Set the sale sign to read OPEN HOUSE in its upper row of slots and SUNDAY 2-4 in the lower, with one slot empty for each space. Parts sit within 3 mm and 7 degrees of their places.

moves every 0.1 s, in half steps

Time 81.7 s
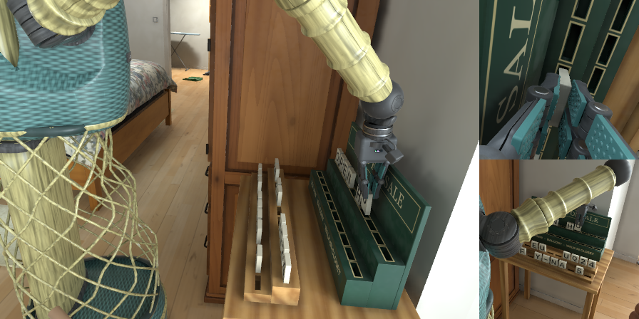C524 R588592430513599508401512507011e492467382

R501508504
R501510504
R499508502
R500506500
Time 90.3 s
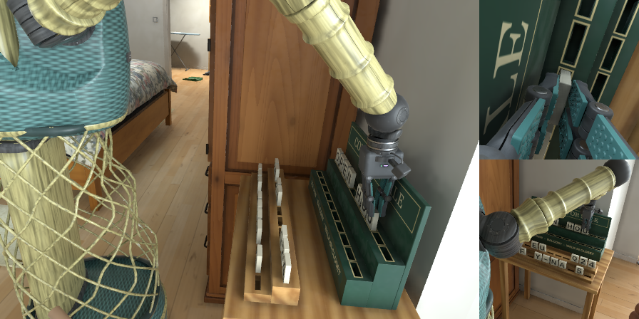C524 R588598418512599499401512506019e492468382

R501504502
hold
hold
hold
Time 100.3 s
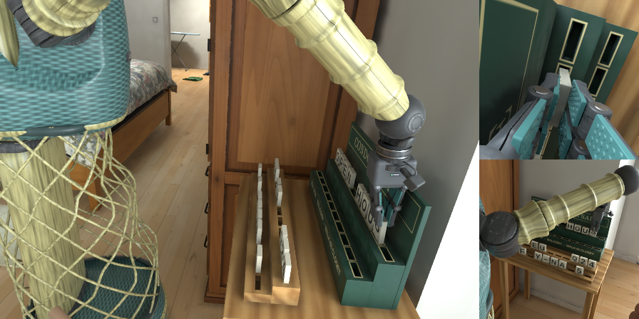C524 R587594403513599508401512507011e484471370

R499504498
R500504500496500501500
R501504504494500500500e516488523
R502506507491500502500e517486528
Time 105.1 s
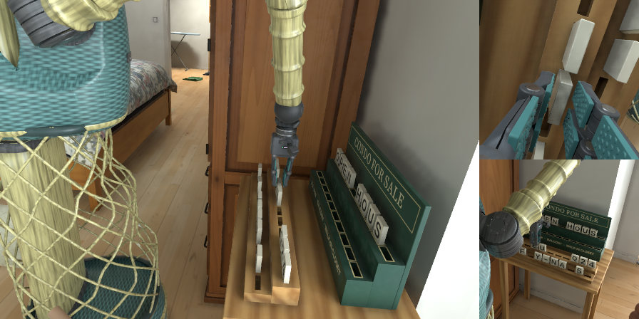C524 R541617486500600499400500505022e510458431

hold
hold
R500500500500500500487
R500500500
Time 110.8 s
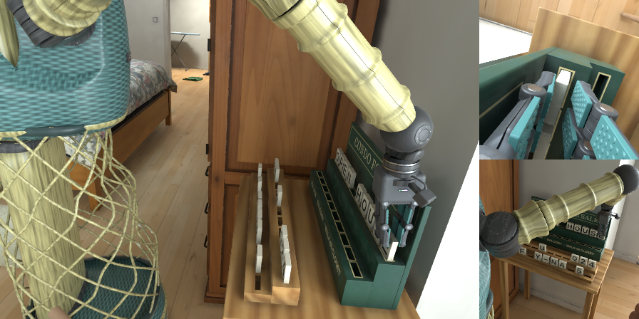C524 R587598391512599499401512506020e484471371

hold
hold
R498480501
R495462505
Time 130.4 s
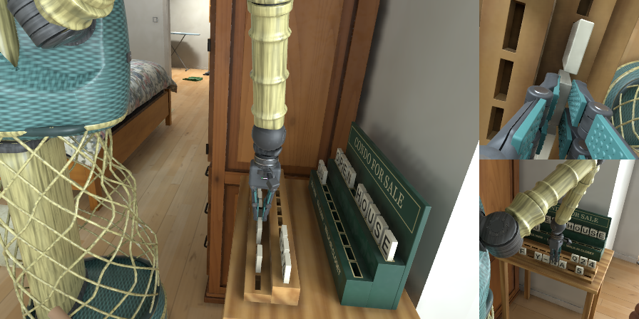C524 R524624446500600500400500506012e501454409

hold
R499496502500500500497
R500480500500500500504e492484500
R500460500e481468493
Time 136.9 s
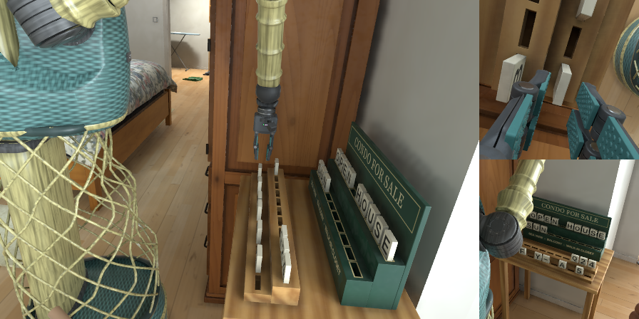C524 R529613527500600500400500506030e509452469

Re501504502
hold
hold
R498530499
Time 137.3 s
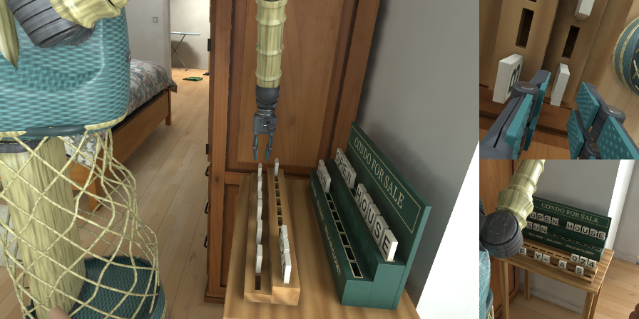C524 R529614527500600500400500506030e509452470

R498558499499500502492
R500554500e512538524
R500530500e502516521
R499510502e501508511
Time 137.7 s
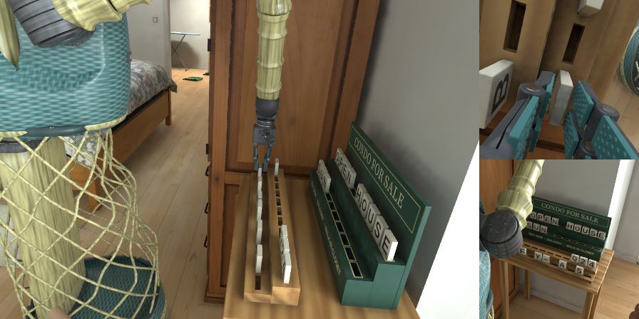C524 R528624527499600500400499506022e512460474

Re501504502
hold
R500500500500500500487
R498500499
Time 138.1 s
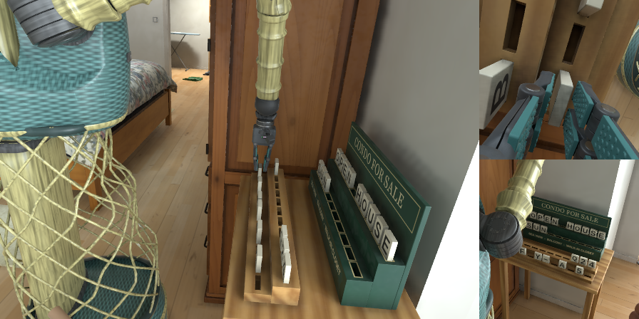C524 R529624527499600500400499506018e512460474

hold
hold
R500496500
R500480500500500500497
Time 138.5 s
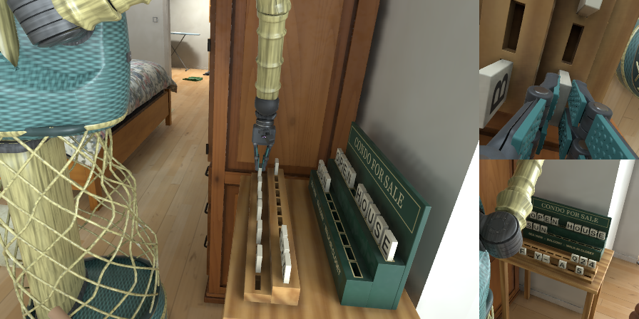C524 R528623527499600500400499506012e512460474

R500460500500500500505
R502438501
R506424500
R512414493e480446451
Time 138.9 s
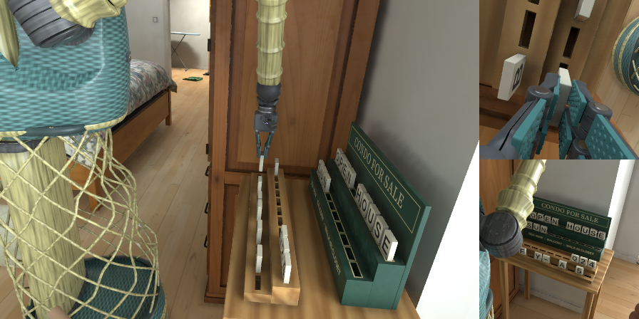C524 R529609526500600500400500506011e509451468

R519412484
R530434458502500501500
R541464432502500499500
R547490418504500499500e496500416
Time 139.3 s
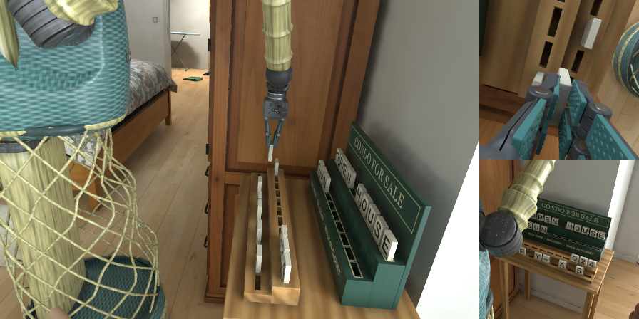C524 R537596515500600502400500506011e506443452

R550502414504500499500e497510418
R548504416e498514417
R548504416503500497500e497518420
R548506414
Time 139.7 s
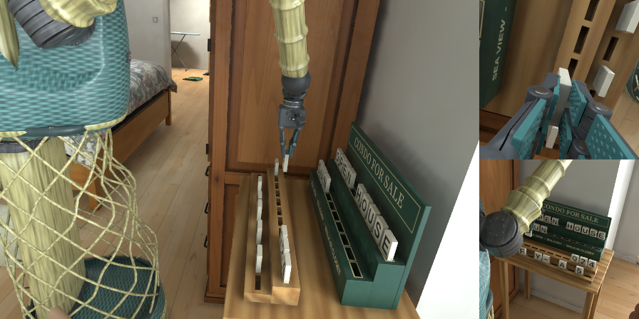C524 R548597496502600505400501506011e505446433

R548506414503500497500
R550506416
R553506419502500499500e490528429
R561512429502500499500
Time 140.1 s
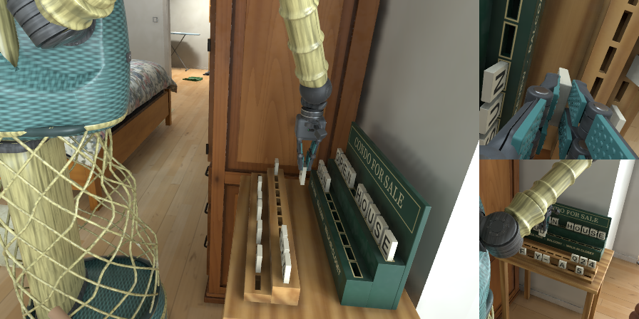C524 R559599478502600507400502506011e503453415

R571516445503502497500
R574520464
R567520481501500498500
R553516496
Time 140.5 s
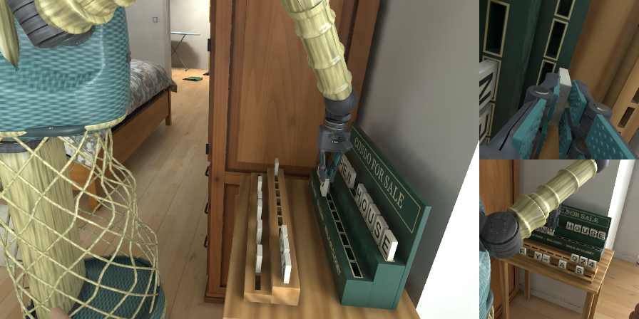C524 R575603470503600508400502506011e505464408

R537512502e513524512
R518504503e508508510
Re501498504
R499498502
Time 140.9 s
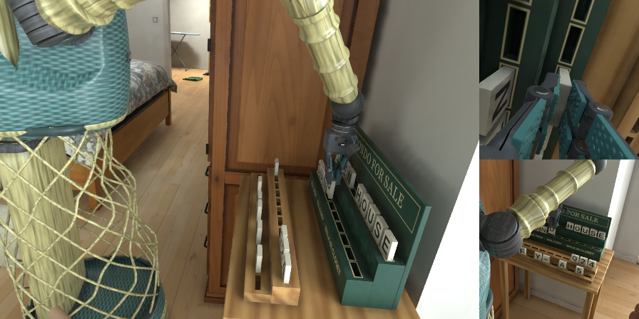C524 R578604470504600508400503506011e507467410

hold
hold
hold
R499502502
R499506504
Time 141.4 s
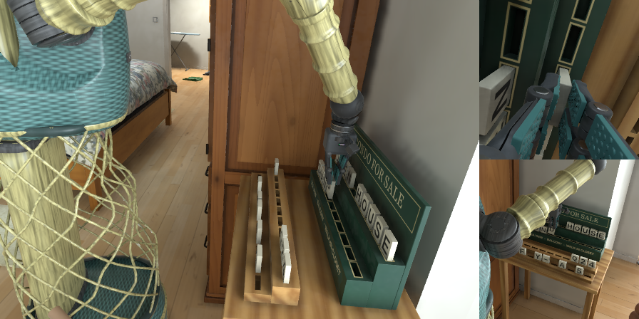C524 R578605471504600508400503506011e507467410

R500508506
R500508506
R499506504
R500506500
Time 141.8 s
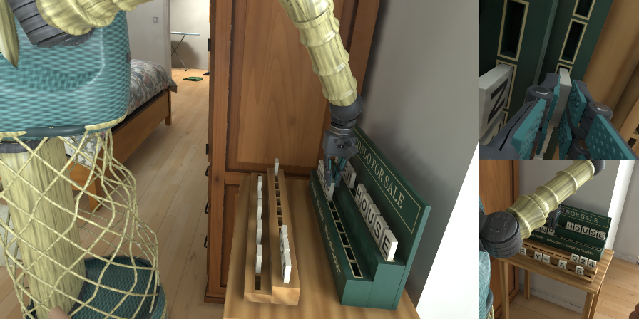C524 R578607472504600508400503506011e508468411

R499504496
R501504498498500499500
R501506504494500500500
R500508506492500500500
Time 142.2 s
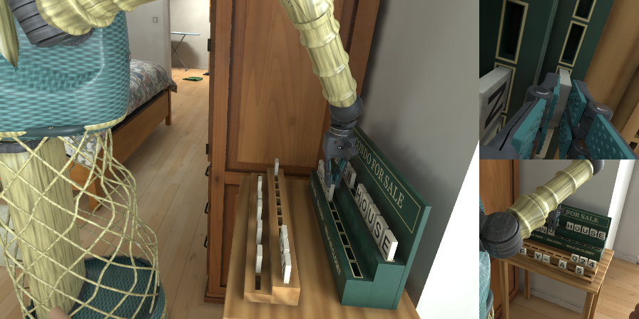C524 R578608472503600505400503506011e509469413

R500508508492500500500
R500506506492500500500
R501508504494500500500
R499508504496500499510
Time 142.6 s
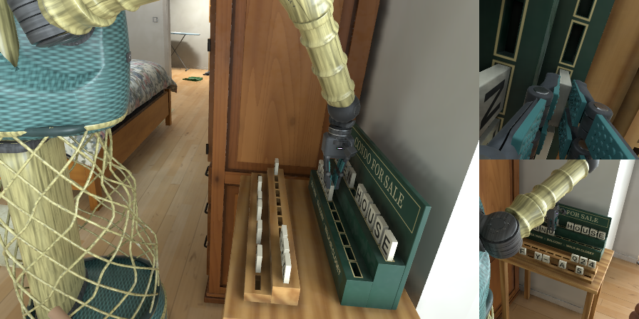C524 R579610473503600500400503506012e510468419

R499506502498500499508
R499502502
hold
hold
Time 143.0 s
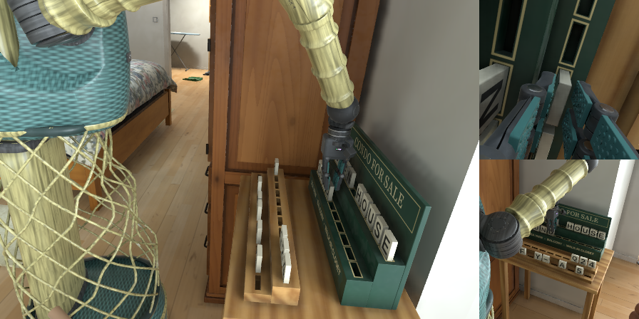C524 R579611473503600499400503506020e511469420

hold
hold
R498482499
R496466499
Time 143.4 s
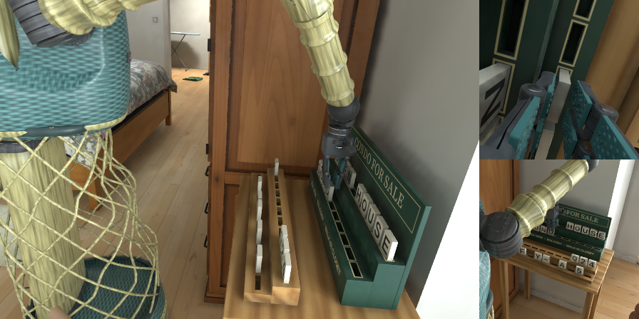C524 R579608473503600499400503506020e510468419

R482460489
R466468474500500500510e478460475
R448484457e474462466
R432500444499500502500e471470455
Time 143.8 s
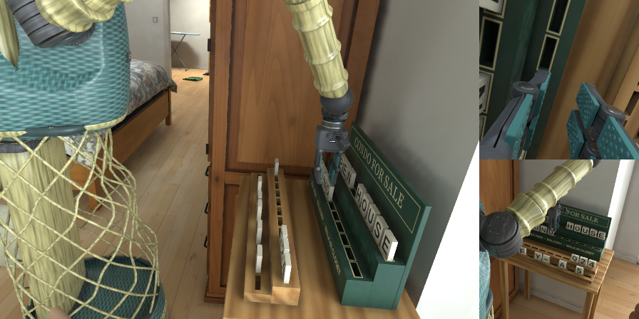C524 R569603465504600499400504506030e506459414

R425508440e470474450
R424508438501500504500e469476452
R423508440e469478454
R423508440
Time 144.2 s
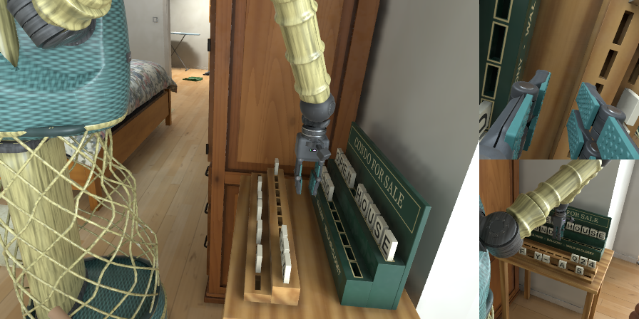C524 R553605452502600500400502506030e499454403

R426508438
R426508438499500504500
R423508440
R425510442e468482464
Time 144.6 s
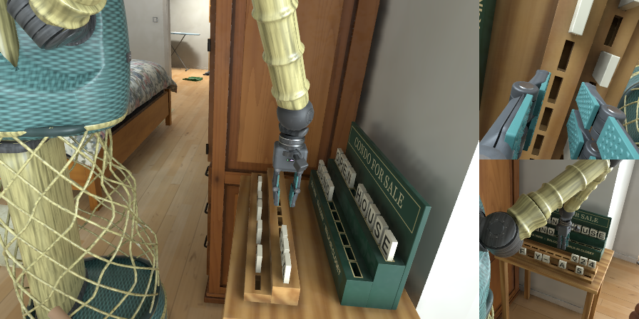C524 R536607438501600500400501506030e491450393

R432514454499500502500e480486482
R439522471
R454524485
R470522496
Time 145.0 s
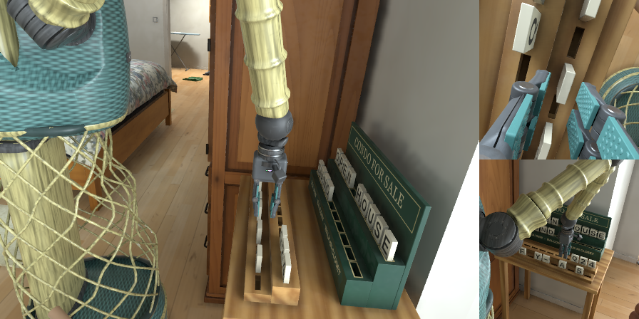C524 R524612432500600500400500506030e488448391

R485512500
hold
hold
hold
R499530502
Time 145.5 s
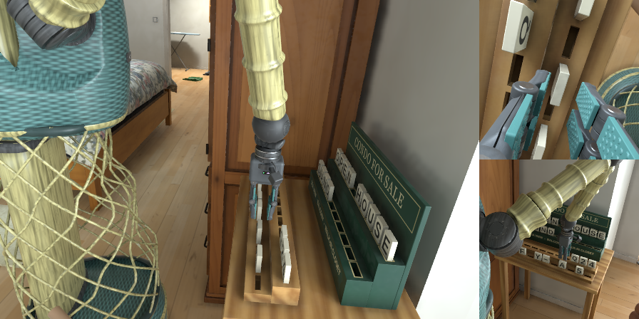C524 R523613432500600500400500506030e489448392

R498558501500500500492
R499554502
R500530500
R498510501
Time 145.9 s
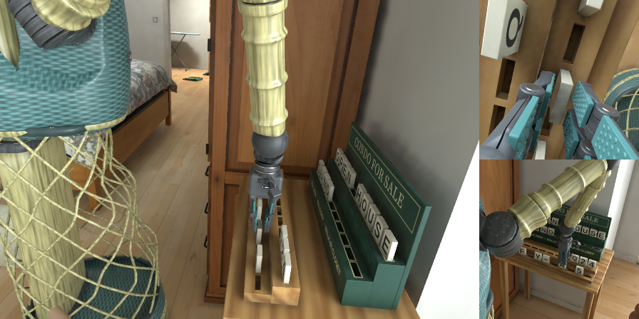C524 R523623432500600500400500506022e495455395

hold
hold
R502500501500500500487
hold
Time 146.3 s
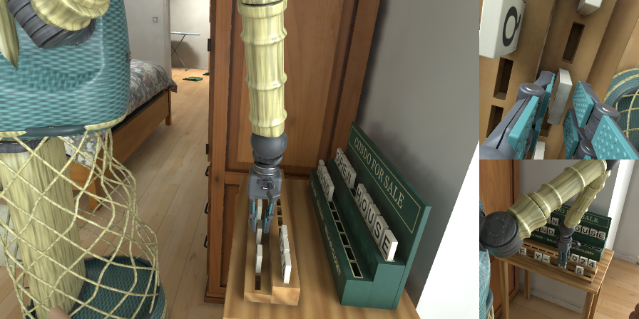C524 R523624433500600500400500506021e495455396

hold
hold
R499496502
R500480500500500500497
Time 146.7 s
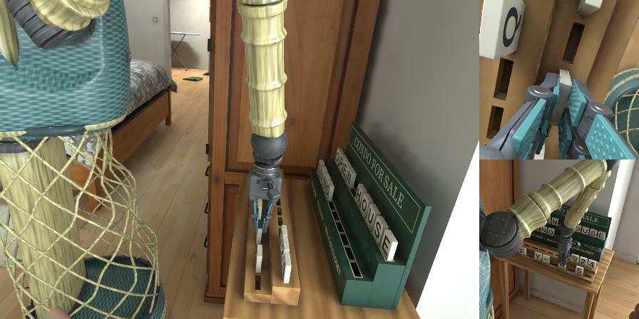C524 R523623433500600500400500506012e495455396

R500458500500500500505
R500436500e464456480
R506420502
R516410509
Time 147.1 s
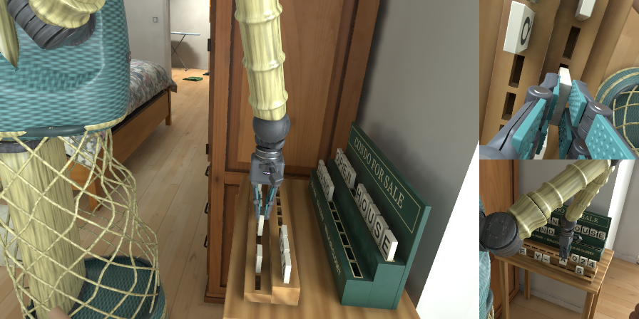C524 R524610432500600500400500506012e488446391

R527414516
R550440530502500501500
R574472547504500499500e516512511
R586494557505500497500e536526526
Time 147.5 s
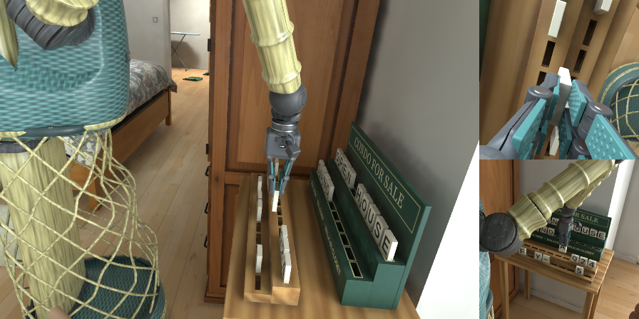C524 R534597439500600502400500506012e484443388

R587506561505500497500e544534531
R586508559505500495500e544540531
R587510555505500495500e542542530
R591514548507500496500e540548528
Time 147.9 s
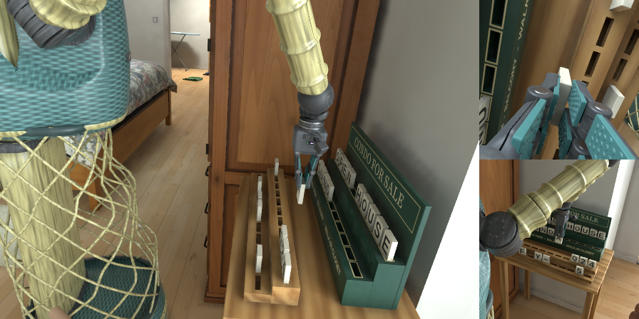C524 R553598451502600505400501506012e493451395

R593520538
R585522523503500497500
R573522514503500497500
R556518507
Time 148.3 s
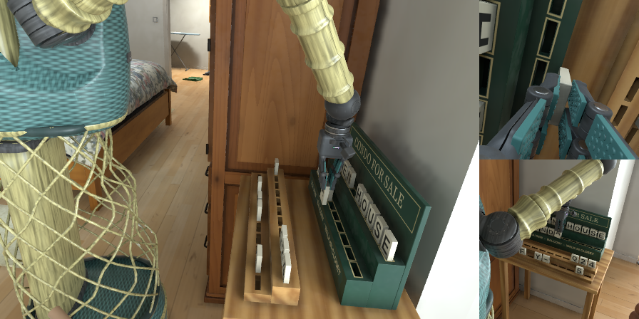C524 R572603457502600508400502506012e501463400

R541514503
R521508499
hold
hold
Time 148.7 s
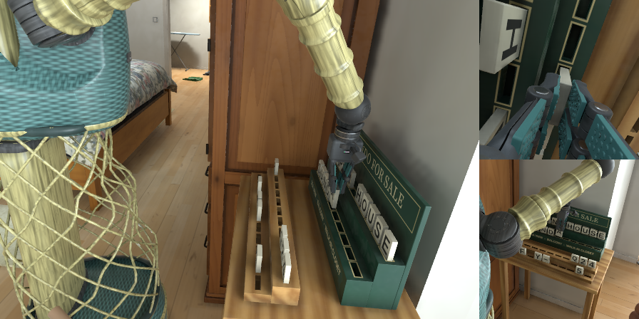C524 R578605457503600508400503506012e503467401

hold
hold
R501504502
R501508504
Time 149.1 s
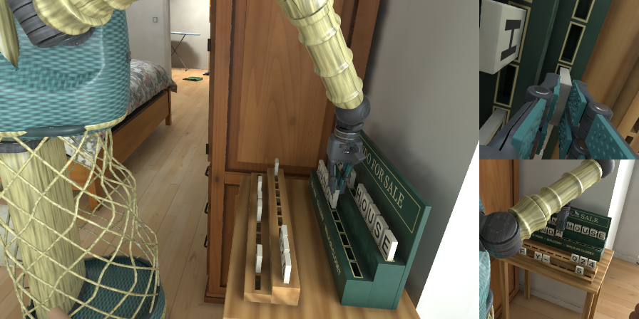C524 R578605457503600508400503506012e503467401

R499508504501500498500
R499508504
R499506502
R501506498
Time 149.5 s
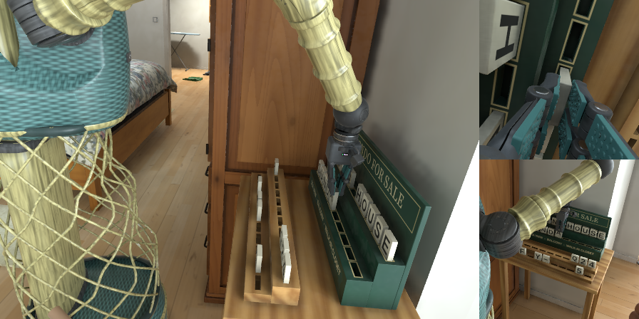C524 R578607458504600509400504506012e504468402

R501504498498500499500
R499504502494500500500
R499506504492500500500e511488534
R500508506490500499500e513490537
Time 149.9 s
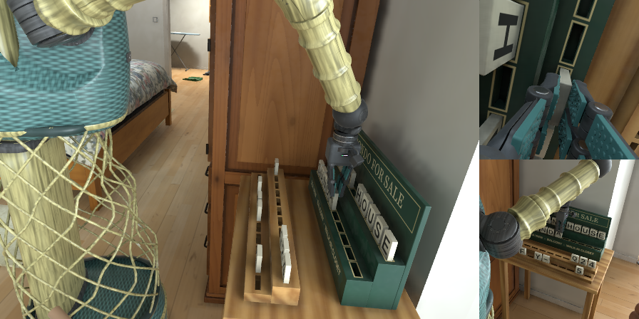C524 R578608458504600506400504506012e505468405

R500508506491500502500e512494532
R499508504494500500500e510498525
R499508504496500501510
R499504502498500501508
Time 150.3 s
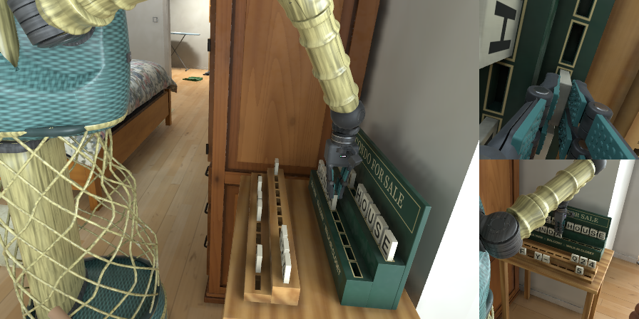C524 R578610459503600500400503506012e507467411

R499502502
hold
hold
R500500500
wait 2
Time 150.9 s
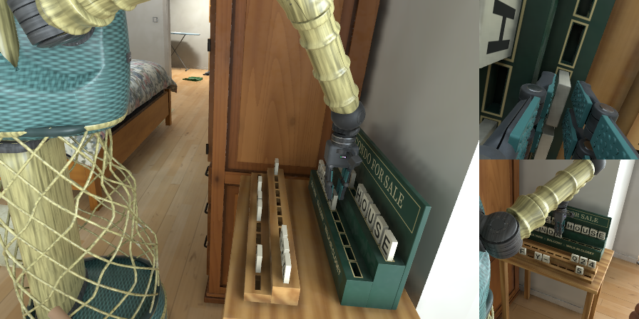C524 R578611459503600500400503506020e507468411

R499496502
R499480502
R493464502
R473462507
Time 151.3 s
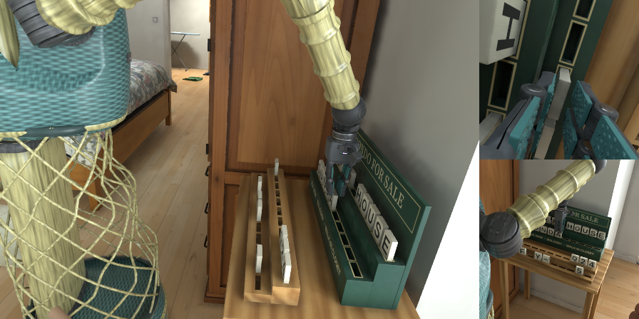C524 R577607459503600500400503506020e506465410

R448472515500500500510
R423490523e487454511
R405506528499500502500e490456520
R397512530499500504500e493460527
